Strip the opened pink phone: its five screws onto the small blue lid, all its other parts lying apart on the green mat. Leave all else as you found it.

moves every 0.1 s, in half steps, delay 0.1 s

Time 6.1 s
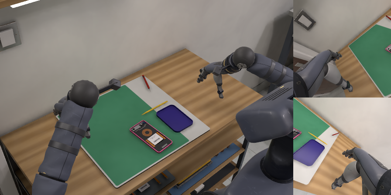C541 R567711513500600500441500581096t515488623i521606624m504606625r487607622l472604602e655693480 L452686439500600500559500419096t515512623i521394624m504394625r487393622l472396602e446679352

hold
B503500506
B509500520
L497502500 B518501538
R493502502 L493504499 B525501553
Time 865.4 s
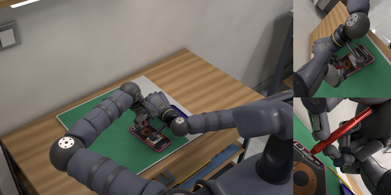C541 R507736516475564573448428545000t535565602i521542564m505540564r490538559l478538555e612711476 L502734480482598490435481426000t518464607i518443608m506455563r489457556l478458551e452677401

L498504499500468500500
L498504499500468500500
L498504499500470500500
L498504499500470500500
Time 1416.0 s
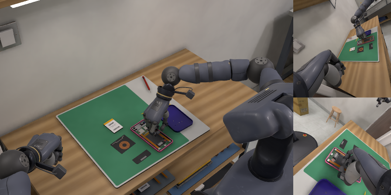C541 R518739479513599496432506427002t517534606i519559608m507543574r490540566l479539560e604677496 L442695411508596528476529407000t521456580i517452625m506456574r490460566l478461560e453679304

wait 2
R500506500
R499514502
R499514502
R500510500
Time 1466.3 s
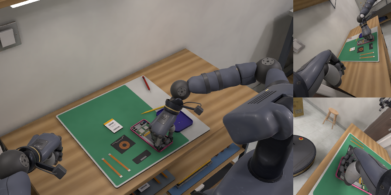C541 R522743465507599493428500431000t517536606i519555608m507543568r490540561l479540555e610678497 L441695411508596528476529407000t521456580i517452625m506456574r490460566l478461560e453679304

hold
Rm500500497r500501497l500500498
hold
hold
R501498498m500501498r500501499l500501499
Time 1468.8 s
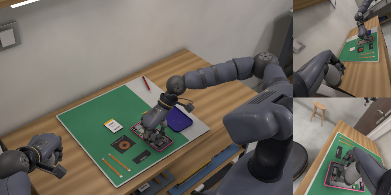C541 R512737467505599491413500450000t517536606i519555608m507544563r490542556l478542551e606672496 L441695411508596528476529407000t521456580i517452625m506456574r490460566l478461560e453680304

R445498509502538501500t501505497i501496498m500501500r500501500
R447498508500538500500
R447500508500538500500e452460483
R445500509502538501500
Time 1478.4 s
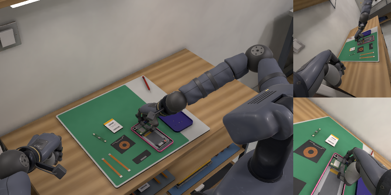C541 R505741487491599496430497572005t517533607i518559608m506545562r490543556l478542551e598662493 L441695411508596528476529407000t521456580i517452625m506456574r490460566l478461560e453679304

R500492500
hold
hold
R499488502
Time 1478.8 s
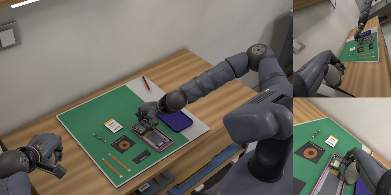C541 R505740487491599496430497572005t517533607i518559608m506545562r490543556l478542551e598662493 L441695411508596528476529407000t521456580i517452625m506456574r490460566l478461560e453679304

R495480506
R481484520e491486495
R466492534
R452498551
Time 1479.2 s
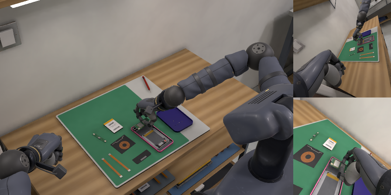C541 R502737490491599496430497572005t517533607i518559608m506545562r490543556l478542551e598660493 L442695411508596528476529407000t521456580i517452625m506456574r490460566l478461560e453679304

R443502562
R438500568e454516490
R437500567e446518487
R438500565e445526485
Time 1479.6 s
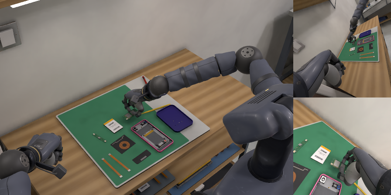C541 R489737504491599495430497572005t517533607i518559608m506545562r490543556l478542551e589663491 L442695411508596528476529407000t521456580i517452625m506456574r490460566l478461560e453679304

R443502562e447534485
R455506551e457532486
R469514534
R483520517
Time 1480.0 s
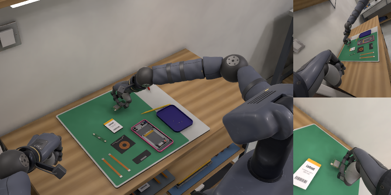C541 R478738516491599495430497572005t517533607i518559608m506545562r490543556l478542551e578669488 L441695411508596528476529407000t521456580i517452625m506456574r490460566l478461560e453679304

R495524506500502500500
R499520502
R500516500
R500512500
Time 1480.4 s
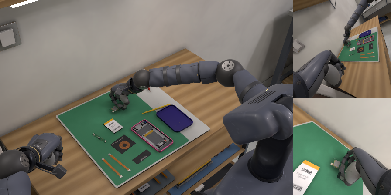C541 R477743517491599495431497572005t517533607i518559608m506545562r490543556l478542551e575673487 L441695411508596528476529407000t521456580i517452625m506456574r490460566l478461560e453679304

R500508500
hold
hold
hold
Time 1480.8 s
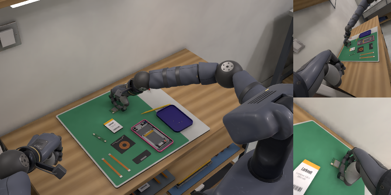C541 R476744517491599495431497572005t517533607i518559608m506545562r490543556l478542551e574674487 L441695411508596528476529407000t521456580i517452625m506456574r490460566l478461560e453679304

Rt500503499i500497499
Rt500499500i500499500
Rt500498500i500502500
Rt500497501i500503500
Rt500497500i499505500m500499502r500499501l500499501
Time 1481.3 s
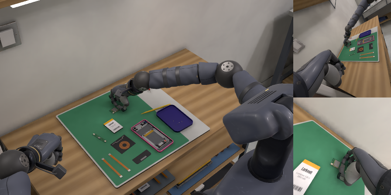C541 R477744517491599495431497572006t517531607i518560608m506545562r490543556l478542551e574674487 L441695411508596528476529407000t521456580i517452625m506456574r490460566l478461560e453679304

Rm500499506r501497503
Rr501497503l501498505
Rm500500506r500499506l501499504
Rm500500506r500500504
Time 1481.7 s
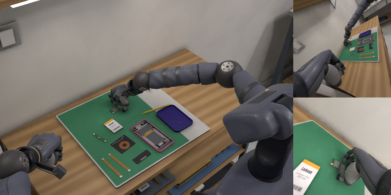C541 R477744517491599495431497572010t517529607i518564608m506544568r490540559l478540554e574674487 L441695411508596528476529407000t521456580i517452625m506456574r490460566l478461560e453679304

Rt500501500r500500503l501498503
Rm500500502r500500502l501498503
Rm500500502r500500502
R502496501r500500502
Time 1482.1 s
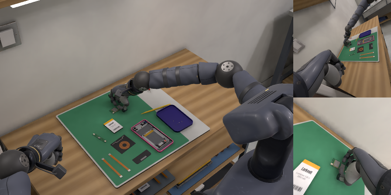C541 R477744517491599495431497572010t517530607i517565608m506544573r490540563l479538557e574674487 L441695411508596528476529407000t521456580i517452625m506456574r490460566l478461560e453679304

R500492500r500500502l500501501
R501488498
R501484498l500501501
R500484500
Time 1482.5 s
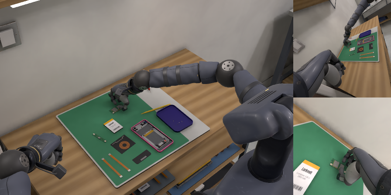C541 R477742517491599495431497572009t517530607i517565608m506543574r490540565l479539559e575674487 L441695411508596528476529407000t521456580i517452625m506456574r490460566l478461560e453679304

Rl500500501
hold
hold
R518484468502500501500t500501499i500498499e522470508
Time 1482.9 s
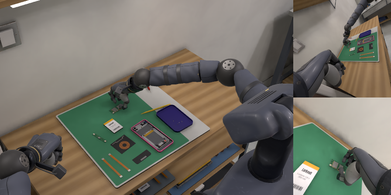C541 R477741517491599495431497572009t517530607i517565608m506543574r490540566l479539560e575673487 L441695411508596528476529407000t521456580i517452625m506456574r490460566l478461560e453679304

R537470437503500503500t500506497i501494497m500500498r500501499l500500498e544444513
R547474422505500504500t500502499i500497499m500500501r500501500l500500499e551450514
R546492419503500505500t501506498i501494498m500500498r500501498l500501498e544464510
R545500420502500504500t500498502i500501502m500500501r500500501l500500501e533474507
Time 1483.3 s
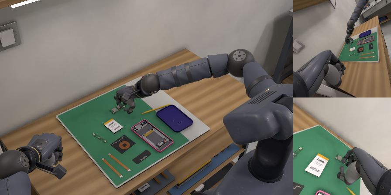C541 R484736504488599498431493572004t517533605i518561607m506543573r490540565l479539558e582664489 L442695411508596528476529407000t521456580i517452625m506456574r490460566l478461560e453679304

R543502424502500501500t500501500i500498500r499500500e527478505
R535502436502500501500t499497501i499503501r500500502
R528502450502500501500t500498501r500500501
R517512470t500498501
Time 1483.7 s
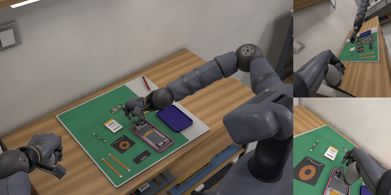C541 R492736489486599500431490572004t517533606i518561607m506543574r490541566l478539559e588660490 L441695411508596528476529407000t521456580i517452625m506456574r490460566l478461560e453679304

R507520488
R503516497
hold
R500500500
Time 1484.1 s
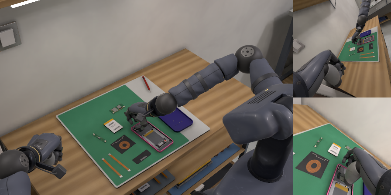C541 R494739486486599500431490572006t517532606i518562608m506543574r490540566l478539559e589662491 L441695411508596528476529407000t521456580i517452625m506456574r490460566l478461560e453679304

hold
hold
R503506500
R506512499
R506514499
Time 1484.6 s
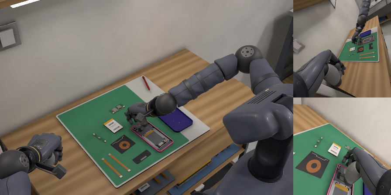C541 R494740486486599500431491572006t517532606i518562608m506543574r490540566l478539559e589662491 L441695411508596528476529407000t521456580i517452625m506456574r490460566l478461560e453679304

R503510500
R500508500
R500506500
hold
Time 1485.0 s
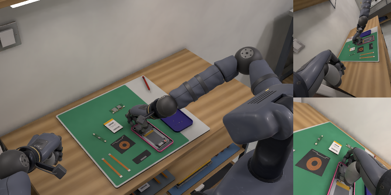C541 R495742486486599500431491572006t517532606i518562608m506543574r490540566l478539559e589664491 L441695411508596528476529407000t521456580i517452625m506456574r490460566l478461560e453679304

R500502500
hold
hold
hold
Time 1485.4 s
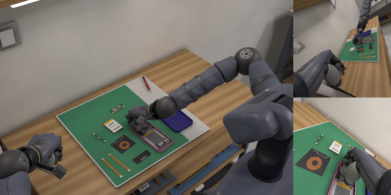C541 R495743486486599500431491572006t517532606i518562608m506543574r490540566l478539559e589664491 L441695411508596528476529407000t521456580i517452625m506456574r490460566l478461560e453679304

Rt500505500i501495500
hold
hold
Rt500499499i500499499
Rt500501498i500497498m500500499r500500499l500500499
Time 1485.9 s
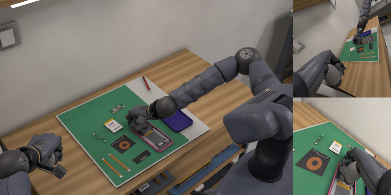C541 R495743486486599500431490572002t517535607i519559608m506543574r490540566l478539559e589664491 L442695411508596528476529407000t521456580i517452625m506456574r490460566l478461560e453679304

Rt501503497i501496497m500500497r500500497l501500497
hold
Rt501505498i501496498m500500497r500500497l501501497
Rm500500497r500500497l501501497
